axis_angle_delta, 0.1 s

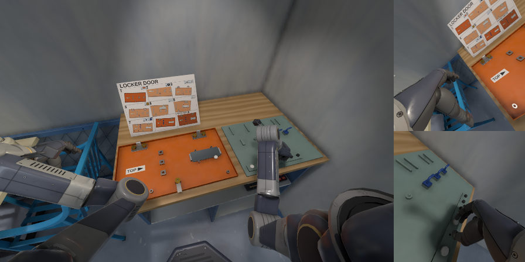R 435 -444 61, 0 1 -100, 7 -100 -1, 25, tips 15 27 124, 23 67 126, 6 67 126, -10 40 66, -21 39 60. L 449 350 223, 0 0 -100, -100 0 0, 96, tips 15 12 123, 21 -106 124, 4 -106 125, -13 -107 122, -28 -104 102. Base. Camera 112 -16 667, 67 -13 -73, -19 -98 0

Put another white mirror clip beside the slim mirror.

right position: -0.6 -2.2 -1.3; rotation: -0.91 -0.39 -0.16 0.3; gripper: 2.5; thumb: 0.0 0.0 0.0; index: 0.0 0.0 0.0; middle: 0.1 0.0 0.0; ring: 0.0 0.0 -0.1; little: 0.0 0.0 0.0
left position: 0.0 0.0 0.0
base: 0.0 0.0 0.0
